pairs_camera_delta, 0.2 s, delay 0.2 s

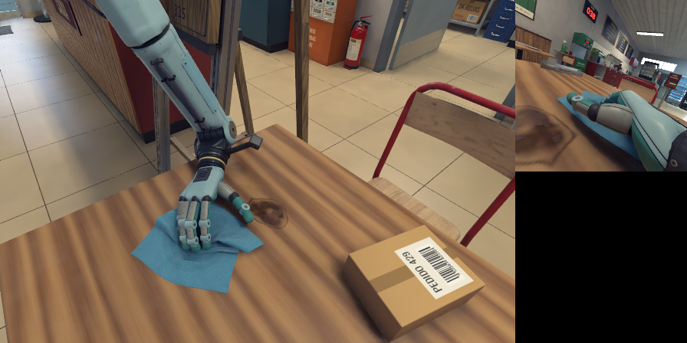R -84 125 585, 17 98 8, -33 13 -93, 40, tips 92 48 93, 22 97 125, 5 108 125, -12 111 120, -28 99 105. Camera 1213, 1 -74 -67

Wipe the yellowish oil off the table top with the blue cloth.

position x=-45 y=+61 z=-63 rotation rx=+0.1 ry=+4.1 rz=+3.7 grip=-2 thumb thumb_x=+0 thumb_y=+1 thumb_z=+0 index index_x=-1 index_y=-1 index_z=+0 middle middle_x=-1 middle_y=-1 middle_z=+1 ring ring_x=-1 ring_y=-1 ring_z=+1 little little_x=+0 little_y=+0 little_z=+0
